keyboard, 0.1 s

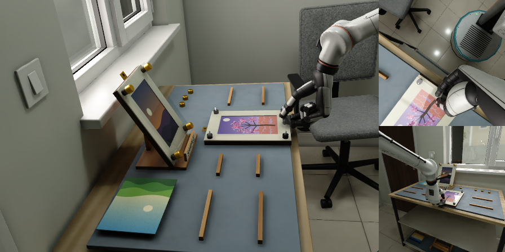R 257 570 1091, -82 55 14, 54 83 -10, 0, tips 22 59 175, 34 78 178, 9 78 177, -14 61 79, -32 59 72. Base. Camera 632, -5 47 88, 99 10 0

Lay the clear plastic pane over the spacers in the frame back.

> a2 r5 l1 thumb -1 -11 5 index 2 5 2 middle 1 7 4
